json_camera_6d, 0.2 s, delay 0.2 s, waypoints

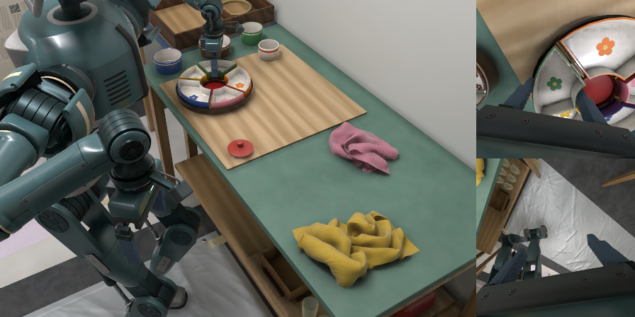R -153 121 855, 3 73 68, -23 67 -71, 110. L -74 -311 1717, 3 73 68, -7 68 -73, 75. Base. Camera 994, -3 -73 -68
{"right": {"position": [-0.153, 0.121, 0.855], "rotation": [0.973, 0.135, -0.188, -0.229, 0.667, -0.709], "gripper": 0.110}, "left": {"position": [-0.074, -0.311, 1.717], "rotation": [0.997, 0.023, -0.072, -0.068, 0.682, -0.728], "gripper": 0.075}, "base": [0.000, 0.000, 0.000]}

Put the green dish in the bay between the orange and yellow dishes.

{"right": {"position": [-0.153, 0.121, 0.855], "rotation": [0.973, 0.135, -0.188, -0.230, 0.667, -0.709], "gripper": 0.110}, "left": {"position": [-0.073, -0.306, 1.721], "rotation": [0.998, 0.019, -0.062, -0.058, 0.677, -0.734], "gripper": 0.062}, "base": [0.000, 0.000, 0.000]}
